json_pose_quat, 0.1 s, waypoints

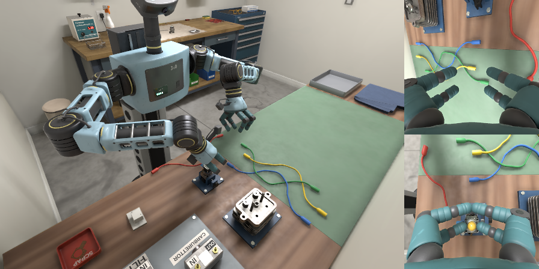R 493 -114 934, 5 51 -86, 100 -9 0, 0, tips 19 -6 109, 19 7 109, -19 16 109, -19 -16 109. L 475 49 967, 41 -20 -89, -90 5 -43, 43, tips 19 30 114, 19 -30 114, -19 -30 114, -19 30 114. Base. Camera 804 -509 1460, -53 57 -63, 72 69 2
{"right": {"position": [0.493, -0.114, 0.934], "rotation": [0.180, -0.712, -0.649, -0.197], "gripper": 0.000, "thumb": [0.019, -0.006, 0.109], "index": [0.019, 0.007, 0.109], "middle": [-0.019, 0.016, 0.109], "ring": [-0.019, -0.016, 0.109]}, "left": {"position": [0.475, 0.049, 0.967], "rotation": [0.088, -0.653, 0.721, -0.216], "gripper": 0.043, "thumb": [0.019, 0.030, 0.114], "index": [0.019, -0.030, 0.114], "middle": [-0.019, -0.030, 0.114], "ring": [-0.019, 0.030, 0.114]}, "base": [0.000, 0.000, 0.000]}

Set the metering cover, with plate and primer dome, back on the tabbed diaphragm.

{"right": {"position": [0.493, -0.114, 0.932], "rotation": [0.174, -0.715, -0.649, -0.193], "thumb": [0.019, -0.004, 0.108], "index": [0.019, 0.005, 0.108], "middle": [-0.019, 0.014, 0.109], "ring": [-0.019, -0.015, 0.109]}, "left": {"gripper": 0.044, "middle": [-0.019, -0.030, 0.115]}}
